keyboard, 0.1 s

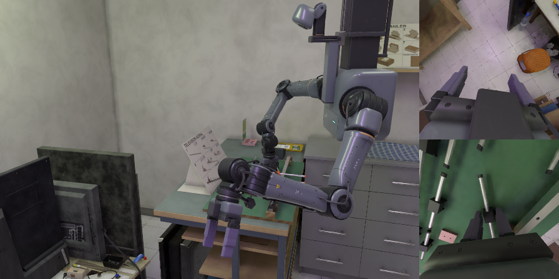R 308 730 1716, 0 100 0, 93 0 37, 31. L 10 527 779, -24 88 -41, -46 27 85, 94. Base. Camera 769, -1 28 96, 100 2 0

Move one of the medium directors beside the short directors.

R> x28
